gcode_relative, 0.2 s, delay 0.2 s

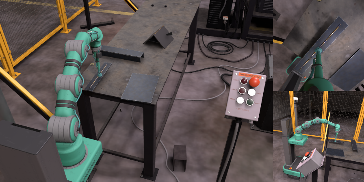R 756 173 50, 0 0 -100, 78 -63 0, 0. Camera -636 -611 1145, 74 27 -62, 33 -94 -3

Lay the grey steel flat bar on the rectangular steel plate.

G91 G1 X1.4 Y-32.0 Z2.5
